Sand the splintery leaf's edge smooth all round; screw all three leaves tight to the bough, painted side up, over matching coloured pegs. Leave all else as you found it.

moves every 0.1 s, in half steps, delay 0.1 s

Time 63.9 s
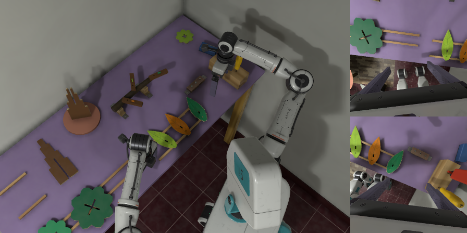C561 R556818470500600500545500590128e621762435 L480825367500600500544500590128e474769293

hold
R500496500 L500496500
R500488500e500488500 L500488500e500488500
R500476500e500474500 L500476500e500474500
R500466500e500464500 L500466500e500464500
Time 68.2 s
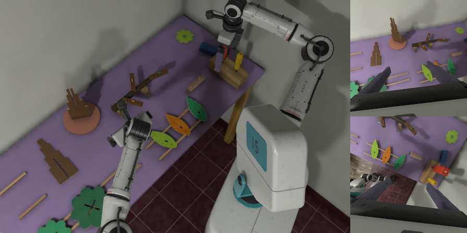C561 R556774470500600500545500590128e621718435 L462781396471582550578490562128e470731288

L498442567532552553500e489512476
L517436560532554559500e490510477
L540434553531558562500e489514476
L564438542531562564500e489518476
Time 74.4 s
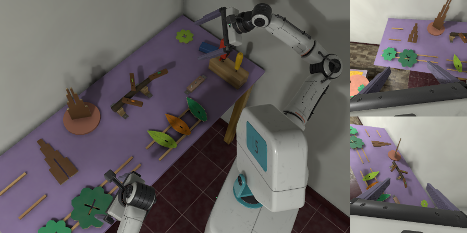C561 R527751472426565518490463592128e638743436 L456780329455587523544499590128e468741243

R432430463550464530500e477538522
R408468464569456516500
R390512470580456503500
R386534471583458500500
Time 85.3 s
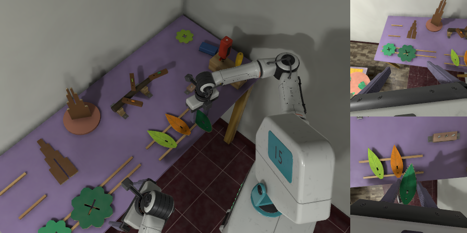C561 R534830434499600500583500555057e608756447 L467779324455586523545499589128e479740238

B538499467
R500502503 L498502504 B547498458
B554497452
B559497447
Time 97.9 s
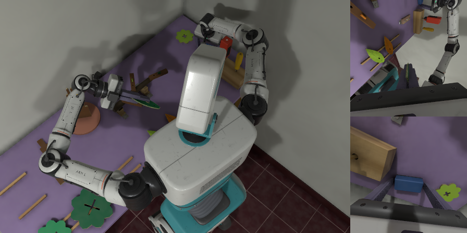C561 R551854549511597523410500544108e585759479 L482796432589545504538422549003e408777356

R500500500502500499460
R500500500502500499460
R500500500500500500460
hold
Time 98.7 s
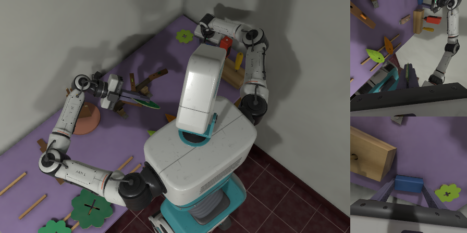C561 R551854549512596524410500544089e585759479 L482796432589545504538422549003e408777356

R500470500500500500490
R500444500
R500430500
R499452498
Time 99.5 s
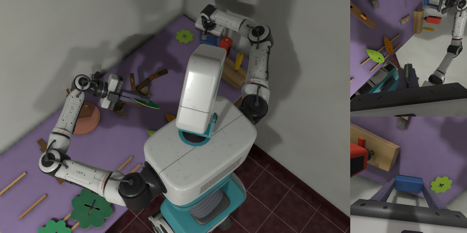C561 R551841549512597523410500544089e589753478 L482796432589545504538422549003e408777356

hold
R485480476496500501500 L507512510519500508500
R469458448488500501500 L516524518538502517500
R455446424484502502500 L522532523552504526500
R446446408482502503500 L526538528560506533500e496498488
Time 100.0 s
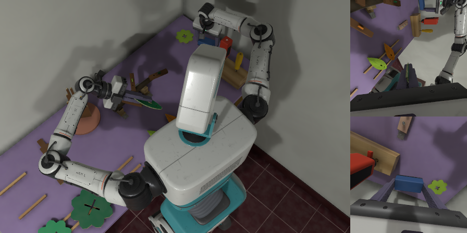C561 R547835541511598518410502544089e590750477 L484800434585552512545417533003e408777355

R442448403481502504500 L527538530560508537500e496492491
R440450400480502503500 L526538531558510541500
R439454398480502503500 L524538532556512545500
R439456398481502504500 L524536532553514548500
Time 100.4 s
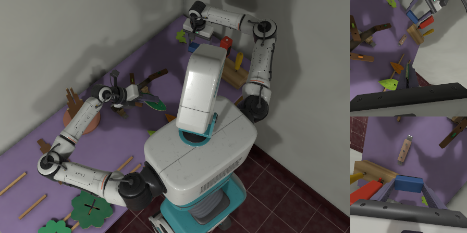C561 R534824520509600505411505545089e590744476 L490808441569564533570429492003e407777353

R438456397481500504500 L524534529550514550500
R439456396480500503500e474476499 L523534528546514551500
R439458396480502503500e472476499 L518528524535514544500
R436458395481502504500e469478498 L512520519525510534500
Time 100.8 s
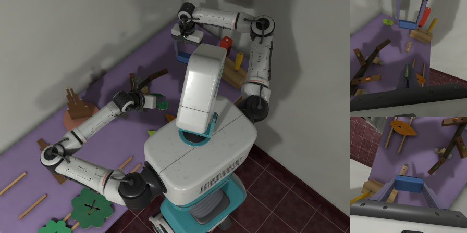C561 R520814497506599491411509545089e586740476 L496816447548571552587468463003e409775359

R436460395481502504500 L504510512514504519500
R438460397480502503500
R438460397478502504500
R438460397481502504500
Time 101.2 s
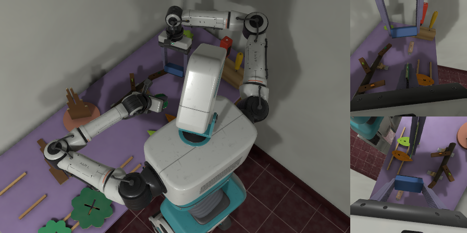C561 R506805474503597477411514544089e579735476 L497818449541571557589482458003e411774363

R438460397481502504500 L500500500
R440460400481500504500
R450466417484500505500
R463474440487502502500e470488493
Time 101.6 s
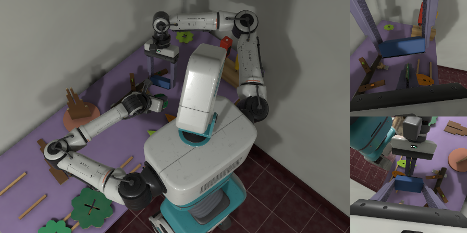C561 R493796452501593464411517543089e569733475 L497818449541571557589482458003e411774363

R480486467
hold
hold
hold
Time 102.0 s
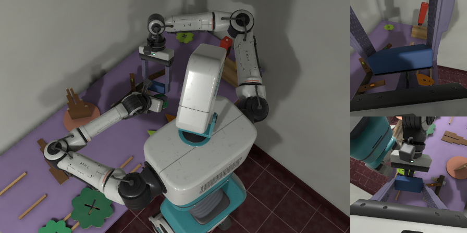C561 R489794445500592460412518543089e565731474 L497818449541571557589482458003e411774363

R498510487
R495518476
R497520482
R499518498
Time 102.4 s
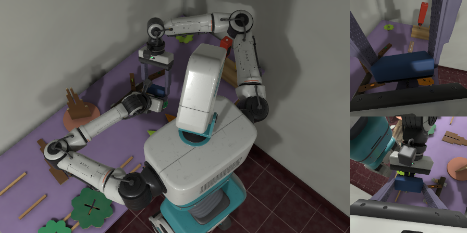C561 R489796442500592460411518543089e564732474 L497818449541571557589482458003e411774363

R500518510
R501518514
R500508503
R499498488
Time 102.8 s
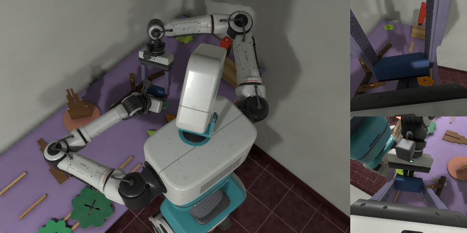C561 R489799444499591459411519543089e564733474 L497819449542571557589482458003e411775363

R497490480
R496490478498500501500
R498500491
R502510503
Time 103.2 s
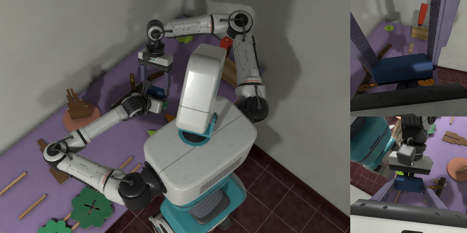C561 R488797442499592460411518543089e564732474 L497818449542570558589482458003e411775362

R504510505
R502508503
hold
hold
R506516505
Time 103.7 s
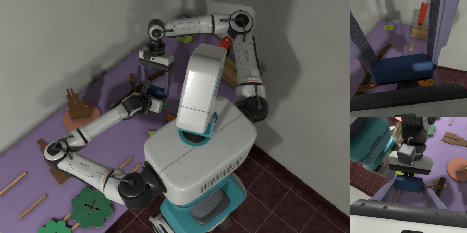C561 R489798442499591459411518543089e564733474 L497818449542571557589482458003e411775363

R510522510
R504514502
R497502490 L498494501500500500500
R490494480
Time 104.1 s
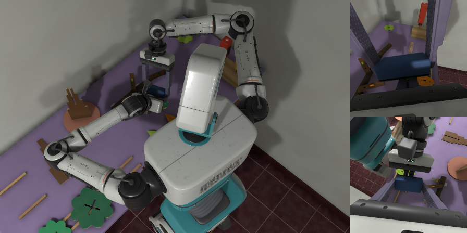C561 R489799444498591459411518543089e565734475 L497819449541571557589482458003e411775363

R489492476 L500498500
R496502488497500502500
R504516502
R512522513497500500500
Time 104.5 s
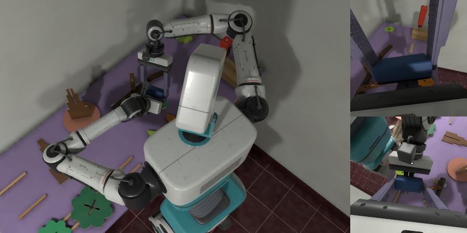C561 R488797441499591460411518543089e564733474 L496818449542569559589482458003e411776361

R514522515
R504512502
R496500488 L499494498498500501500
R490492477
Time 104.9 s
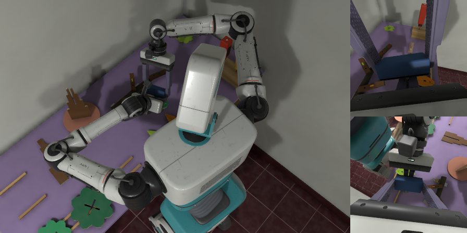C561 R489799444498590457412518543089e566734475 L497818450542570558589482458003e411776362

R488490474
R495502486498500501500
R505518504497500502500 L502502503497502502500
R514526515
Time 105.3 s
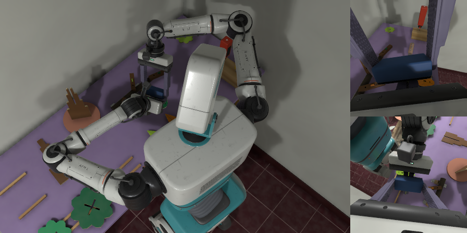C561 R488797441499591459411518543089e564733474 L496818449542569559589482458003e410776361

R516526518 L501498502497500502500
R505514504
R495498486 L499496498498500501500
R486488475
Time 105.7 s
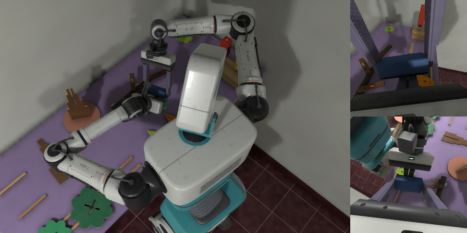C561 R490800444497590457411518543089e566735475 L497818450542569559589482458003e411776362

R484486472498500501500 L500500500
R496502488
R509520506496500501500 L502502503496500501500
R516530518
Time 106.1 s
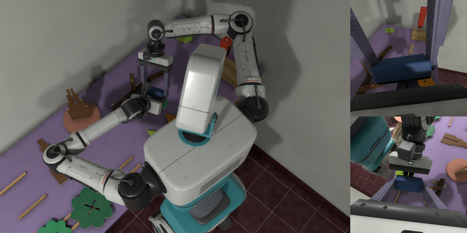C561 R488798441497591458411517543089e564734475 L497818449542568560589482458003e410777361

R518530521 L498496501
R507514502
R492496483 L497494500500500500500
R484484469
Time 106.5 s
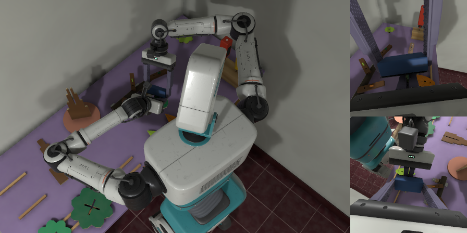C561 R490801445497590456411518543089e567736476 L497818450542568560589482458003e411777361

R482482466
R495498486
R506516505
R509520508
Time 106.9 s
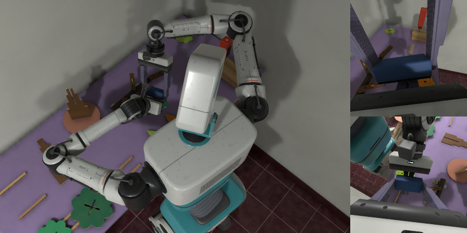C561 R488798441498591458411518543089e564734475 L496818449542567561589482458003e410777360

hold
R504510499500500500500
hold
hold
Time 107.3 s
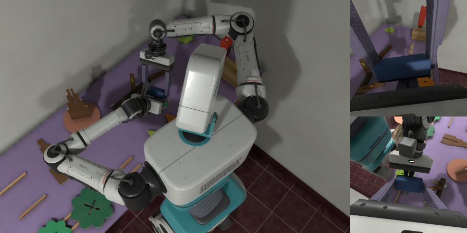C561 R489799442497590456411518543089e566735475 L497818450542568560589482458003e411777361

R511524512
R518534521
R509520506499500498500 L500494500500500500500
R495500484499500498500
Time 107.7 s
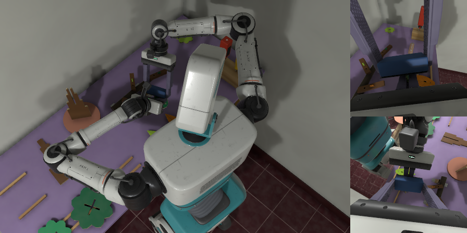C561 R490801445496589456411517543089e568737476 L497818450542568560589482458003e411777361

R484486469 L499494498500500500500
R481482464e481480492
R495502486497500502500
R511526512 L504500505498500501500
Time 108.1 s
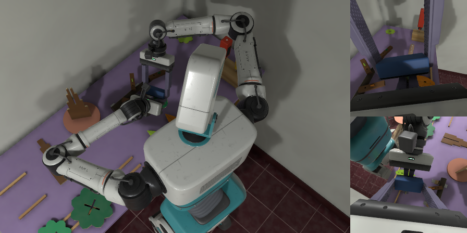C561 R488799442497590456411518543089e565735475 L496817449543566562589482458003e410778359

R522538526496500501500
R521536524
R508518504 L498492501500500500500
R492498483502500499500 L497494500502500499500
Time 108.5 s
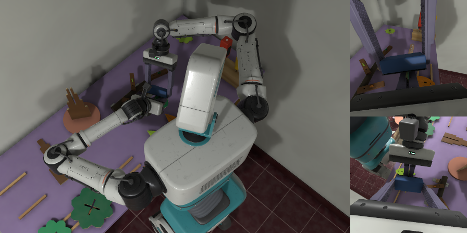C561 R491803446495588453411518542089e569738476 L497818450542567562589482458003e411778360

R484484469500500500500
R482480466
R496502488
R511526512
